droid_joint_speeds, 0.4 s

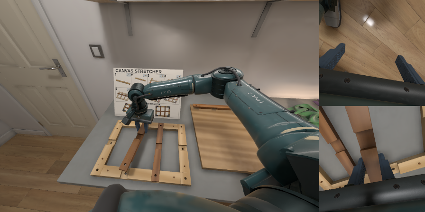R joints 90 24 -101 91 -88 79 -79, 467 -71 906, -3 1 -100, 56 83 -1, 29. L joints -15 31 -54 41 -146 8 -153, 21 369 402, 1 -1 -100, -1 100 -1, 110. Torso joints 403. Base. Head -20 39. Camera 110 -29 1341, 73 -27 -63, -34 -94 0

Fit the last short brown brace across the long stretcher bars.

[-0.17, -0.32, -0.04, -0.39, -0.07, -0.08, -0.38, 1.00, 0.00, 0.00, 0.01, 0.00, -0.01, 0.00, 0.00, 0.00, 0.000, 0.000, 0.000, 0.000, 0.00, 0.00]
